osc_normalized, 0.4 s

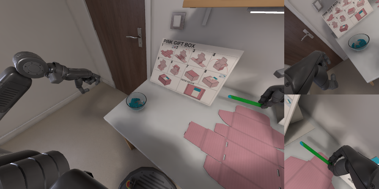R 611 -354 879, -21 5 -98, 97 -10 -21, 0, tips 14 40 123, 22 51 125, 7 50 125, -10 43 56, -22 42 51. L 369 431 953, 8 -2 -100, -96 26 -8, 22, tips 16 -21 107, 16 -73 108, 6 -44 74, -10 -40 66, -22 -39 59. Base. Head 24 38. Camera 148 35 1271, 61 32 -73, 40 -91 -6

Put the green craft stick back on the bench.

[0.306, -0.150, -0.172, 0.074, 0.156, 0.028, 1.00, 0.000, 0.000, 0.000, 0.000, 0.000, 0.000, 0.000, 0.000, 0.000, 0.000, 0.000, 0.000, 0.000, 0.000, 0.000, 0.005, -0.001, -0.001, 0.000, 0.000, 0.000, 0.54, 0.000, 0.000, 0.000, 0.000, 0.000, 0.000, 0.000, 0.000, 0.000, 0.000, 0.000, 0.000, 0.000, 0.000, 0.000, 0.000, 0.000, 0.000, 0.000, 0.000]
